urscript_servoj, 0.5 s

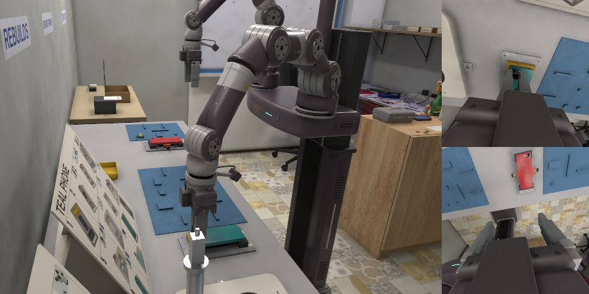R joints 8 -1 16 121 0 44 -8, 345 -227 284, 0 0 -100, 0 -100 0, 94. L joints 29 54 23 66 1 37 -29, 485 419 54, 0 -1 -100, 0 -100 1, 14. Torso joints 754. Base. Camera 690 1092 534, -32 -88 -35, -94 32 6
servoj([0.1379, -0.0129, 0.2772, 2.1073, 0.0018, 0.7696, -0.1393]) # right
rq_move(0) # right
servoj([0.4987, 0.9343, 0.3976, 1.1594, 0.0093, 0.6488, -0.5111]) # left
rq_move(216) # left
set_torso([0.754])
set_base([0.000, 0.000, 0.0000])

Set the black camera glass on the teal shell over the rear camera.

servoj([0.1364, -0.0117, 0.2770, 2.1062, 0.0002, 0.7706, -0.1367]) # right
servoj([0.5032, 0.9623, 0.3900, 1.1330, 0.0007, 0.6467, -0.5074]) # left
rq_move(224) # left
set_base([0.000, 0.000, -0.0001])
